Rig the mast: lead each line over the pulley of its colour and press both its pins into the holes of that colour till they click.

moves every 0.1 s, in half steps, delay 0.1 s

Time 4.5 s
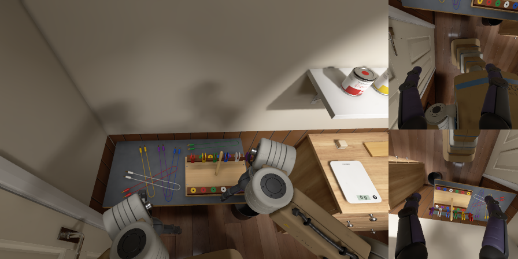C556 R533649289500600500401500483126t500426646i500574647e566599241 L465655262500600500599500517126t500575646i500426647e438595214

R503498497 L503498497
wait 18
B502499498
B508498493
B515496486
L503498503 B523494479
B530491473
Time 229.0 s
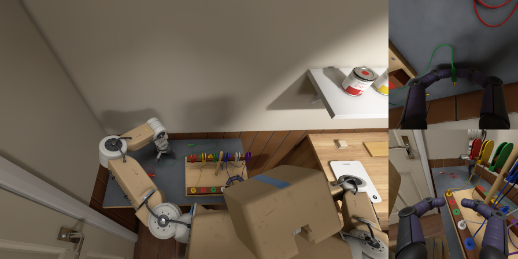C556 R528715316409529528530500595027t500478630i500522630e649694305 L457742371506599511404503527004t500512628i500491629e420652322

L504366506525488469500e446480425
L505360509528488466500e449490422
L508354512532488463500e455504424
L509354514533488461500e464514434
L509358514533488461500e473516444
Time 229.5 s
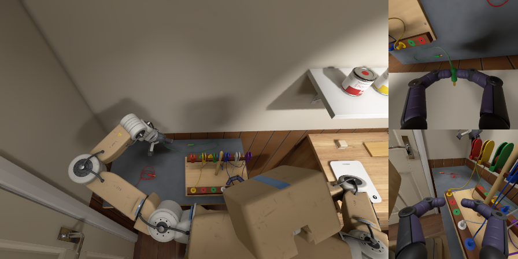C556 R528715316409529528530500595027t500478630i500522630e649694305 L459707374531587537405525520004t500512628i500491629e407651302

L509358514532492463500
L509358514530494467500
L509356514528494468500
L511358515527496470500
L510356513524498471500
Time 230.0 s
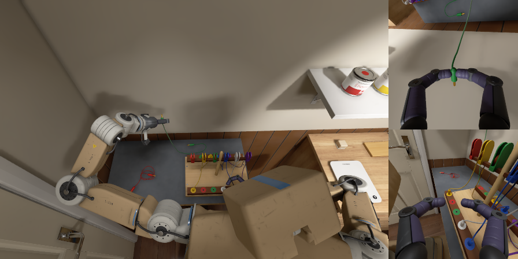C556 R528715316409530528530500595027t500478630i500522630e649694305 L461667380552559562416549525004t500512628i500491629e404653295

L509356510524498473500
L508356507520498471500
L505358504520498471500e507470503
L502354494519502469500
L501356481519504469500
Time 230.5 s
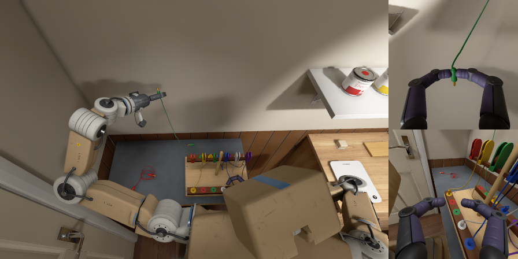C556 R528715316409530528530500595027t500478630i500522630e649694305 L463633382562535570428562533004t500512628i500491629e406646296

L503356460521508469500
L504358441524510471500
L503364422526514474500
L504372409525516475500
L504388403524520477500
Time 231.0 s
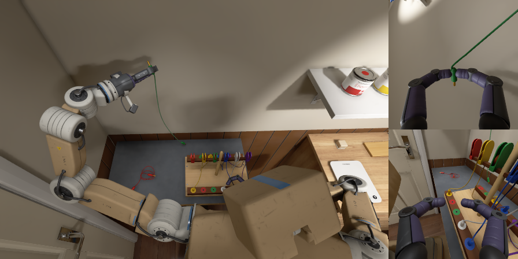C556 R528715316409530528530500595027t500478630i500522630e649694305 L463597369574504568450570551004t500512628i500491629e406642294

L504406403521522480500
L503428406517522485500
L505446405515522489500
L504466403514522493500
L504482403512522496500
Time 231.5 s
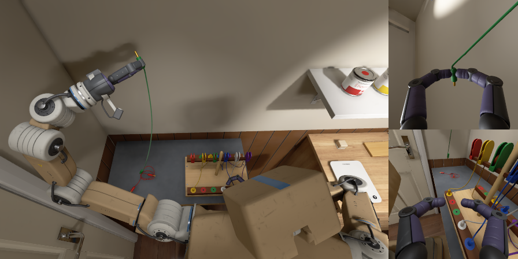C556 R528715316409530528530500595027t500478630i500522630e649694305 L464577344584483552471566569004t500512628i500491629e405643291

L507492406511522500500
L514496409509522504500
L525496411510522508500
L533496416509524510500
L544496431506526513500
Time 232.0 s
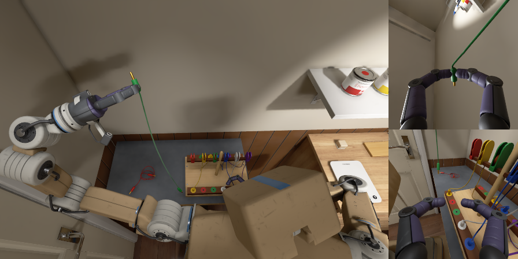C556 R528715316409530528530500595027t500478630i500522630e649694305 L467575320592481533483559579004t500512628i500491629e404646289

L550498451499526514500
L553496476490526513500
L552496493486526514500
L554496506482524512500
L551496512480522512500
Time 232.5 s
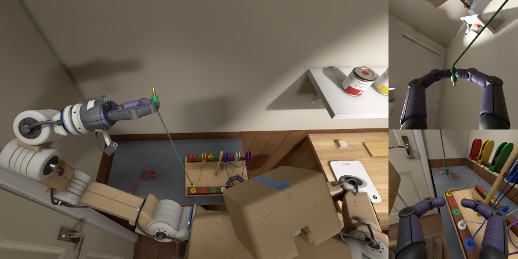C556 R528715316409530529530500595027t500478630i500522630e649694305 L480575312599494512494562578004t500512628i500491629e408638294

L551496512479522511500
L551496512479522509500
L551496512479520509500
L551496514481518510500
L553496512481518510500
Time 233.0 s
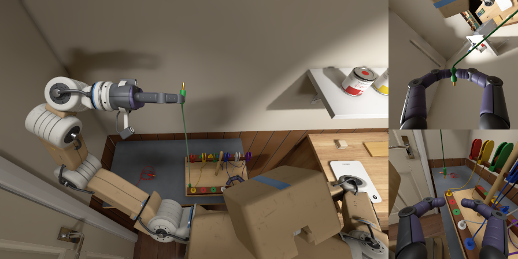C556 R528715316409530529530500595027t500478630i500522630e649694305 L493575316600503494501576565004t500512628i500491629e415630304

L551496512482518508500
L546496509484516509500
L536498508484512507500
L525498503490508504500
L513498499493504502500
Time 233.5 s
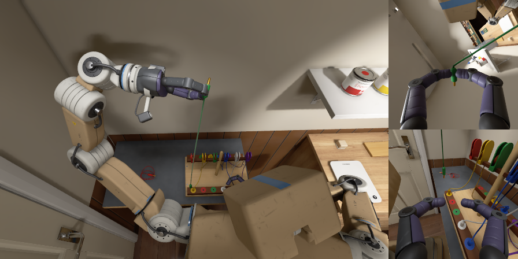C556 R528715316409530528530500595027t500478630i500522630e649694305 L503575319597509479504585552004t500512628i500491629e423626311

L508496497497502501500
hold
hold
hold
hold
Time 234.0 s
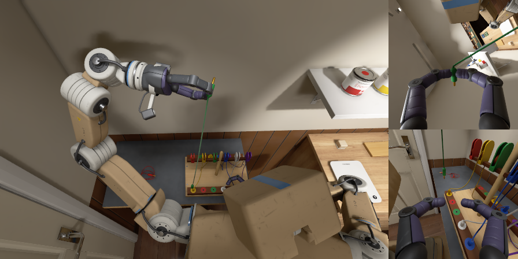C556 R528715316409530528530500595027t500478630i500522630e649694305 L504575319597509477504586551004t500512628i500491629e424625312

hold
L501498496
hold
hold
hold
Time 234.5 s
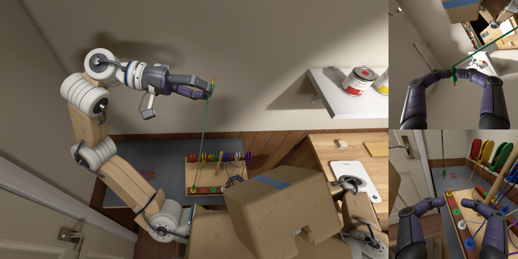C556 R528715316409530528530500595027t500478630i500522630e649694305 L504575319597509478504586551004t500512628i500491629e424625312

hold
hold
hold
hold
hold
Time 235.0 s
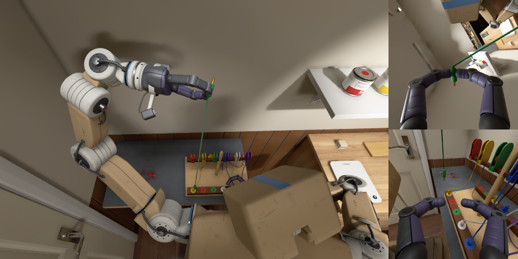C556 R528715316409530528530500595027t500478630i500522630e649694305 L504575319597509478504586551004t500512628i500491629e424625312

hold
hold
hold
hold
hold
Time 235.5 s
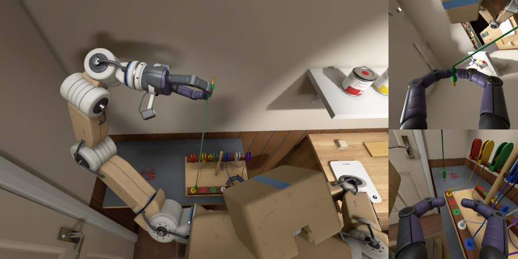C556 R528715316409530528530500595027t500478630i500522630e649694305 L504575319597509478504586551004t500512628i500491629e424625312

hold
hold
hold
hold
hold
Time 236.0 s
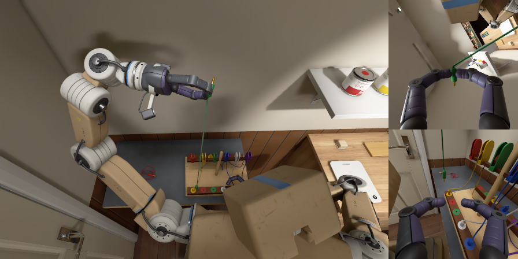C556 R528715316409530528530500595027t500478630i500522630e649694305 L504575319597509478504586551004t500512628i500491629e424625312

hold
hold
hold
hold
hold
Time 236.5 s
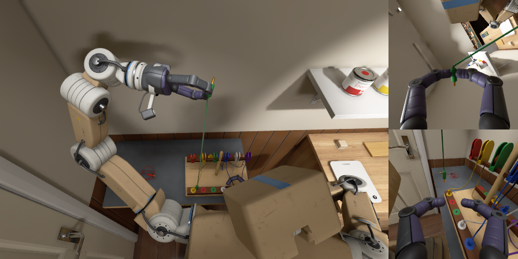C556 R528715316409530528530500595027t500478630i500522630e649694305 L504575319597509478504586551004t500512628i500491629e424625312

hold
hold
hold
hold
hold
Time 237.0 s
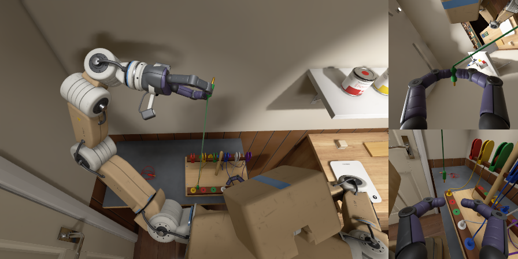C556 R528715316409530528530500595027t500478630i500522630e649694305 L504575319597509478504586551004t500512628i500491629e424625312

hold
R482500497
R462500498
R443500497e439510530
R435500496e431510528
